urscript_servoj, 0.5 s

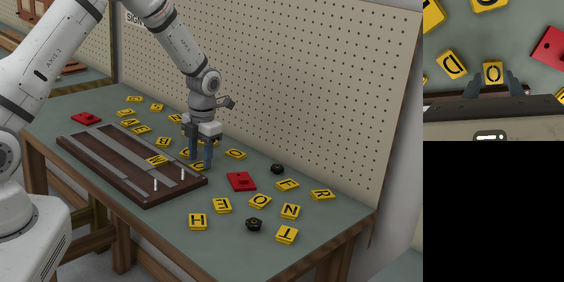R joints 43 37 104 0 38 0, 450 -366 27, 1 -1 -100, -69 -73 0, 48. Torso joints 499. Base. Camera -721 -470 651, 90 6 -43, 9 -99 6
servoj([0.7550, 0.6492, 1.8166, 0.0003, 0.6670, 0.0007])
rq_move(144)
set_torso([0.499])
set_base([0.000, 0.000, 0.0000])

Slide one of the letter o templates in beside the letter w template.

servoj([0.7548, 0.6718, 1.8178, 0.0002, 0.6425, 0.0010])
rq_move(161)
set_base([0.000, 0.000, -0.0001])
